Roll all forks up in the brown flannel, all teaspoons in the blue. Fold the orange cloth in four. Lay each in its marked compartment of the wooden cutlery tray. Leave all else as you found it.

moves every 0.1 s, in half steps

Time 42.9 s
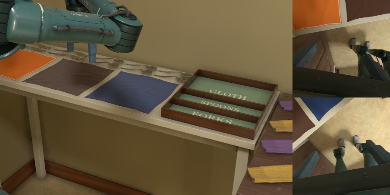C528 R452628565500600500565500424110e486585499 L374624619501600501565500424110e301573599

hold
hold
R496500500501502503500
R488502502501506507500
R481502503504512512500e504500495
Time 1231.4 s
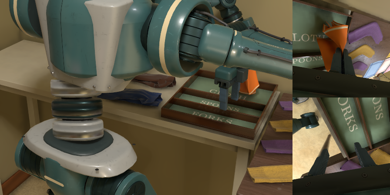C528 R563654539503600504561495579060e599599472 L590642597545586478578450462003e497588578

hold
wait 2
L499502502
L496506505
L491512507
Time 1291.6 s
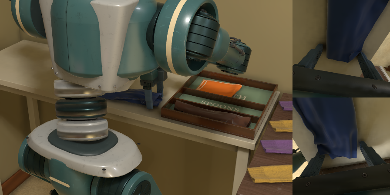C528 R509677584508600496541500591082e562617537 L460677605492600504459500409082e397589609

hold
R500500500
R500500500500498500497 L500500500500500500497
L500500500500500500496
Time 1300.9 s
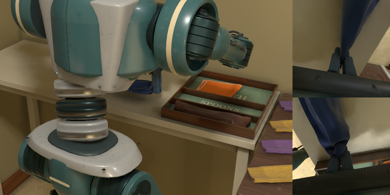C528 R511669587508600496543500590005e563613538 L462669609493600504458500409007e397584609

hold
hold
R500498500
R502496501 L502498501
R506494502 L506494502
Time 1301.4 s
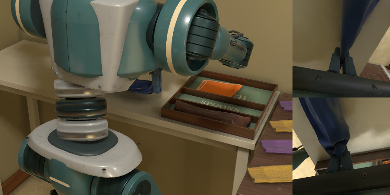C528 R511669587508600496543500590005e563613538 L462669609493600504458500409007e397584609

R512490503 L510490506500502500500
R516486504 L516486509
R519482506500502500500 L520484510
R521482506 L522482509499502502500
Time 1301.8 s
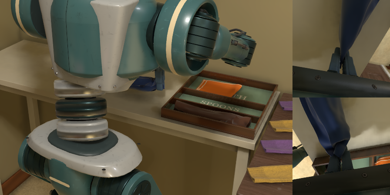C528 R514666588507600496543500590005e565611538 L465666611493600504457500410007e399583610

R522482505 L524482510
R524484504 L525484508
R525488502500502500500 L526488506
R526490500 L527490502
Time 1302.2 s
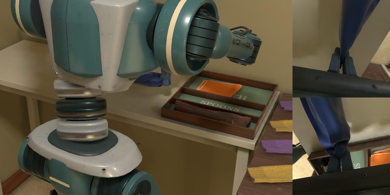C528 R519663589507600496544500590005e568609537 L470663612492600503456499410007e404582612

R529494499 L529494499
R530496495 L531496493
R537496489 L537498489
R545498486e532488479 L542498487
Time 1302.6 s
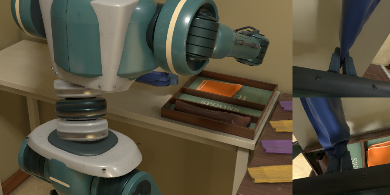C528 R526661587507600496544500590005e573609534 L478661611492600503456499410007e411582614

R550498484 L547498485
R553498481 L553498483
R554498479498500499500 L555498482
R557498478 L557498478
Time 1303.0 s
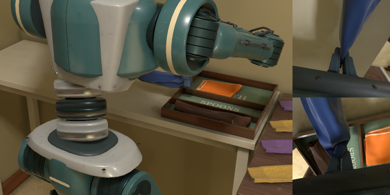C528 R538661584507600496544500590005e581607527 L490661608492600503456499410007e423583616

R559498477 L557500478
R559500477 L557500478503502499500e565500499
R556500475 L557498478
R553498476 L555498477500500500500
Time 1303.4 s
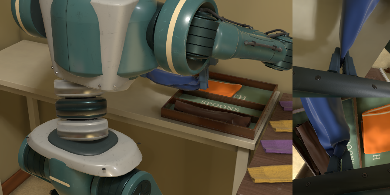C528 R551661579507600496544500590005e588605518 L502661602492600504456500410007e437584616

R550500477 L550500479
R547500480 L545500480
R545500480 L542500481
R545500480 L542500481
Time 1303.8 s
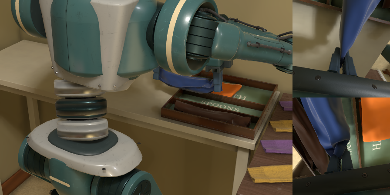C528 R561661574508600496544500590005e593604510 L513661598492600503456500410007e447586615

R545502480 L545502480
R545502480 L545502480e545502486
R546502478 L545502480e543500485
R546504478 L545504480e546504482
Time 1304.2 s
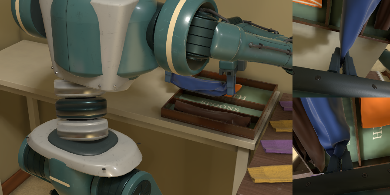C528 R570661570508600496544500590005e597603502 L522661594492600503456499410007e458587611

R543504479 L543504479
R541504480 L541504480
R537504483 L537504483
R535504484 L534504486
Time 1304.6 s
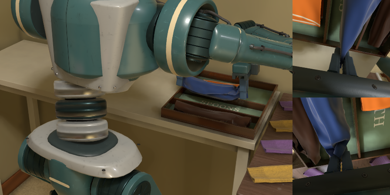C528 R581663565508600496544500590005e599602496 L532662589492600503456499410007e467589607

R529502486 L529504486
R524502488 L522502488
R516502492 L516502492
R511502494 L510502496
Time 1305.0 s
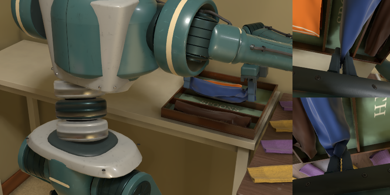C528 R586663563508600496544500590005e600601492 L538663586492600503456499410007e472590604

R505500498
hold
hold
hold
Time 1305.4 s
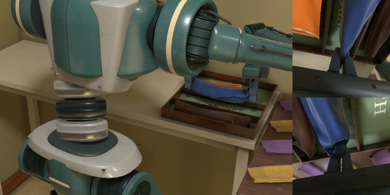C528 R587663562508600496544500590005e601601492 L538663586492600503456500410007e472590604

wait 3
R500502500 L501500503503500499500
R502504501501500498500 L501502503
R501506503503500497500 L501506503503500499500
R500506504505500498500 L501508503505500498500
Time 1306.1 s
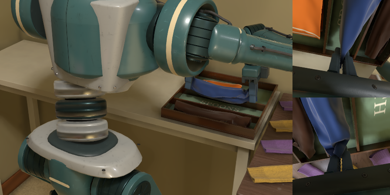C528 R587664563509600497544499590005e600602492 L538664587493600505456501410007e472590604

R503508503505500498500e502494494 L502510505506500496500
R503510503508500497500 L502510505506500496500
R502510505508500497500 L500510504508500497500
R503510503505500498500 L501510503508500497500
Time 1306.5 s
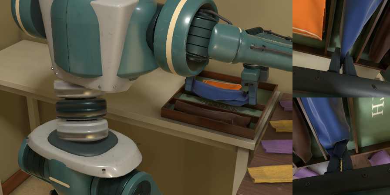C528 R587666564511599502544493590005e601601490 L539666588495599510456507410007e472591604

R504508502506500496500 L501510503505500498500
R502508501508500497500 L500510500505500498500
R499508502508500497500 L501510503508500497500
R501510503506500496500 L501508503508502497500
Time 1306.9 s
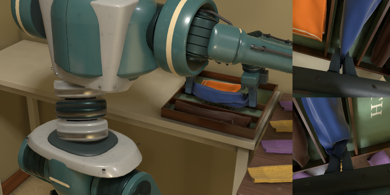C528 R588668564513599507544487589005e601602489 L539669588497599515456512411007e473591603

R501510503506500496500 L500508500506500496500
R500508500508500497500 L500510500506500496500
R500508500508500497500 L499510502508500497500
R502508501508500497500 L500508500508500497500e505492498
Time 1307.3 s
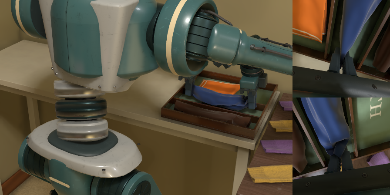C528 R588670565516598512543482588005e601603487 L539671588500598520457518412007e473592603

R500508500506500496500 L500508500506500496500e505494498
R500508500505500498500 L500506500505500498500
R500508500505500498500 L500506500505500498500
R500508500505500498500 L500506500505500498500
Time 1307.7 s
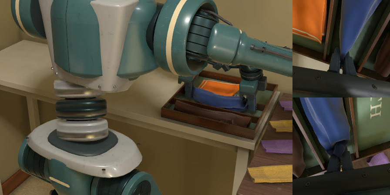C528 R588672565518597517543477587005e601604485 L539672588502597524457523413007e474591602

R499506497505500498500 L498508499505500498500
R499506497 L499508497503500497500
R499506497503500499500 L497506497503500499500
R499506497503500497500 L499504497503500499500
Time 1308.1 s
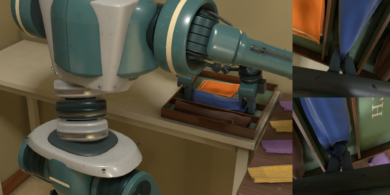C528 R588674564519596519543474587005e601605484 L539674588504596527458526413007e474592602

R499504497 L499504497503500499500
R499502497503500499500
hold
hold
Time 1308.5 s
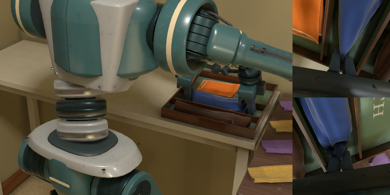C528 R588674564520596521542472586005e601605483 L539674588504596528458527414007e474592602

hold
R500500500499500502510 L500500500500500500510
R500500500500500500503
R502500501500500500505 L500500500501500498506
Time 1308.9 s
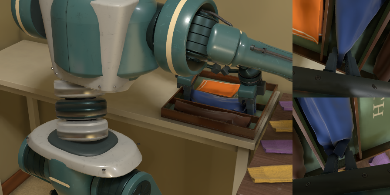C528 R588674564520596521542472586010e601605483 L539674588504596528458527414016e474592602

R501500498 L497498501
R503498499500500500511 L497498501500500500507
R503496499 L497498501
R503496497 L496498500500500500506
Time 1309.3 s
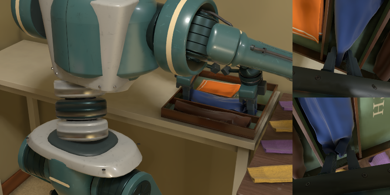C528 R588674563520596521542473586022e601604483 L538674588505596528458528414024e474592602

R503496497 L495496502
R503494497499500502505 L495494502497500501503
R506492496497500503500 L493492501495500502500
R509490495494500504503 L493490501493500501500
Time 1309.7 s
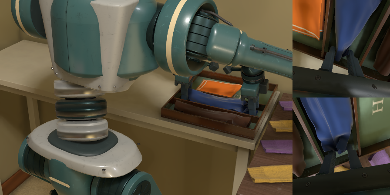C528 R589673562518596519543475587030e601604482 L537672588504597526458525413027e472591604

R507488494494500504500 L493488501493502501500
R507488494493500506503 L490488503493502501506
R504486495493500506500 L491484501493500501500
R503482497494500504503 L495482502493500501500
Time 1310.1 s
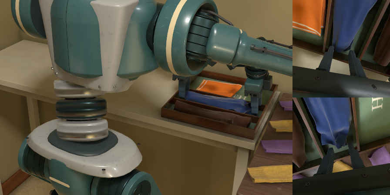C528 R590669561514598514543481588036e601602482 L535669588503598521457520412033e469590606

R502478496496500505500 L496480500493500501500
R502478496496498505508 L494478500493500501511
R500478496493498506500 L494476500491500501500
R499476497493500508509 L494476500491500501511
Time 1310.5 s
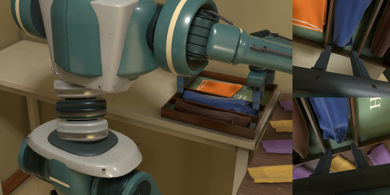C528 R590664560510599510543486589048e602600482 L534664588503599514456514411049e466588608

R499474497493500508500 L494476500490500503500
R497474497493500508509 L494474500488500502508
R497476497494500508500 L494474500489502500500
R497478497494500508508 L494478500491502501509
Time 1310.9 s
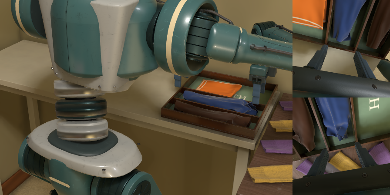C528 R590659560504600506544493590066e602598483 L532659588502600507456507411065e463586609

R499482497495500507500 L494484498493500501500
R500488500497500503500 L496488498494500500500
R500494500497500501500 L497494501
hold
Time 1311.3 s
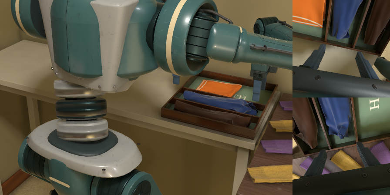C528 R590656560501600503544497590070e603597484 L532656588502600503456504411070e461585610

hold
R498496499500500500505 L499496497499500502505
R497490497500500500510 L497490497499500502510
R498482495497500501500 L494480498e497482503
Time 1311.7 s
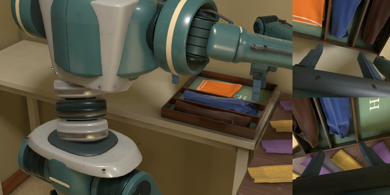C528 R589655559501600503544497590080e603597484 L531655588501600503455503411080e461585610

R496474494497500501505e503486497 L493472497497498501505
R492466493 L490468494
R493464491497500501505 L488464493497500501505
R491464490 L485464494
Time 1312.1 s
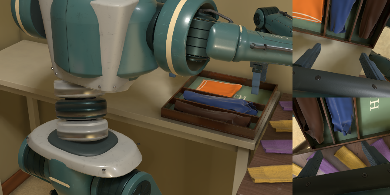C528 R588648557501600501544499590090e603594483 L529647586501600501456501410090e459580611

R491462490497500501505 L485462494497500501505
R492466488 L484464491
R492468488 L484468491
R490472487 L484472491
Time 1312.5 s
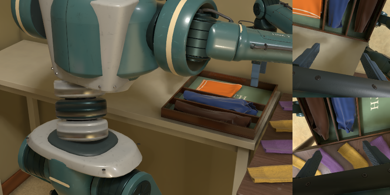C528 R586640555500600500544500590095e604591482 L525640585501600500456500410095e456576612

R490474487499500502505 L482472491500500500505
R486472486501500503500 L479474489498500499500
R485472483501500503503 L474474489499500497500
R485474479500500504500 L470472488497500497500
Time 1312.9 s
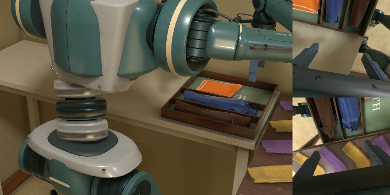C528 R583634551498600501544500590103e604589479 L520634582502600500456501410100e451573614

R485474479502500505500 L471474486497500497505
R486476481 L471476486499500497500
R485478483501500503505 L473478487499500497500
R487480484500500504500 L476480490497500497500
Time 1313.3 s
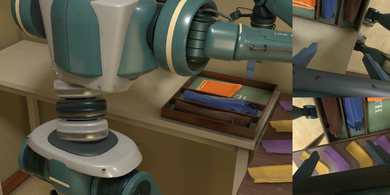C528 R580629547496600502544500590108e604587475 L514629579505600498456500410105e445571615

R489484485500500504500 L480484492497500497505
R493490491501500503500 L485490494
R496494494 L491494496
hold
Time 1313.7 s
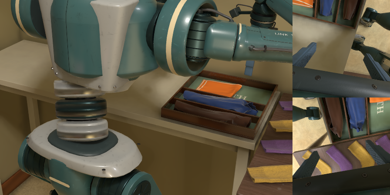C528 R578627545494600503544500590108e604587473 L511627578506600497456500410110e441570615

hold
R500500500
hold
hold
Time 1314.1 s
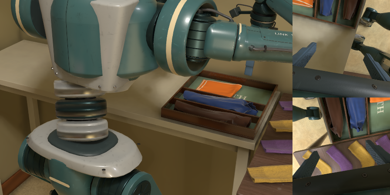C528 R578627545494600503544500590108e604587473 L511627578506600497456500410110e441570615

hold
hold
hold
hold
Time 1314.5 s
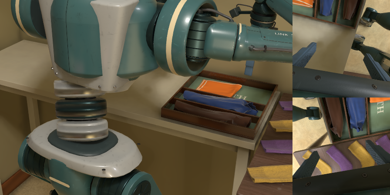C528 R578627545494600503544500590108e604587473 L511627578506600497456500410110e441570615

done
